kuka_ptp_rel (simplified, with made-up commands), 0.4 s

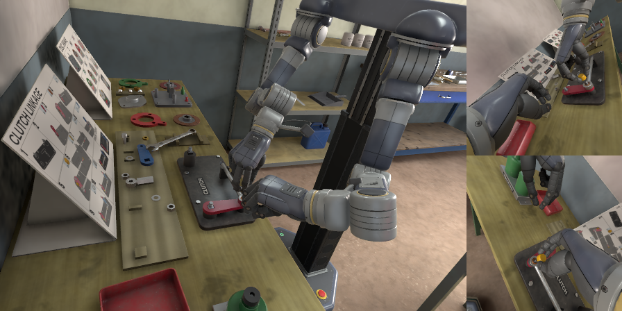R joints -23 38 -41 81 5 -78 32, 434 181 86, 0 1 -100, 84 55 1, 13, tips 14 33 124, 23 60 126, 6 61 125, -10 43 56, -22 42 51. L joints 48 28 -8 80 72 -102 -76, 480 309 128, 26 -39 -88, -50 73 -47, 3, tips 15 -37 125, 24 -56 126, 6 -56 126, -10 -40 66, -22 -39 60. Torso joints 659. Base. Camera 743 694 527, -38 -77 -51, -92 36 15

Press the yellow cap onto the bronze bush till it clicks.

R: PTP_REL {A1 0.14, A2 -1.66, A3 -0.40, A4 -0.92, A5 -1.23, A6 2.46, A7 0.50}
R: GRIP(0.0)
L: GRIP(3.4)
